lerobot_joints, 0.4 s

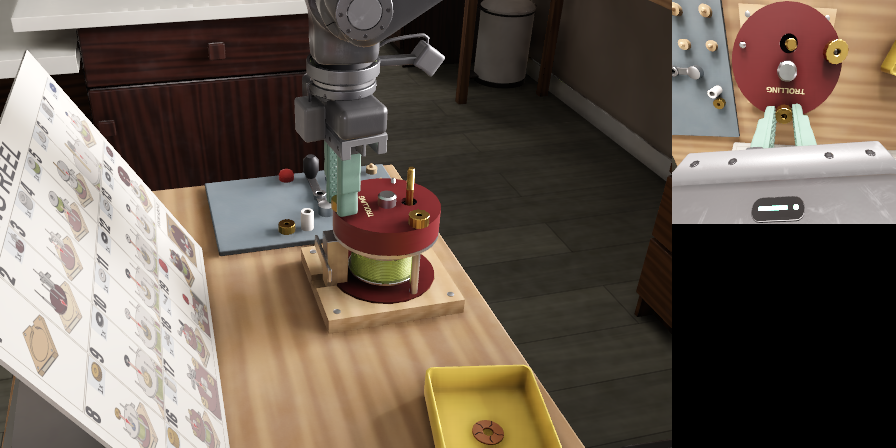R joints -21 48 73 0 59 167, 614 143 123, 0 0 -100, -56 83 0, 19. Torso joints 471. Camera 480 811 515, 17 -83 -53, -98 -21 1
{"j1.pos": -21.1, "j2.pos": 47.9, "j3.pos": 73.4, "j4.pos": -0.1, "j5.pos": 58.8, "j6.pos": 167.2, "grip.pos": 17, "t1.pos": 470.5}

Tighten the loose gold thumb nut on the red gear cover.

{"j1.pos": -21.0, "j2.pos": 47.9, "j3.pos": 73.2, "j4.pos": -0.1, "j5.pos": 59.0, "j6.pos": 167.2, "grip.pos": 31, "t1.pos": 470.6}
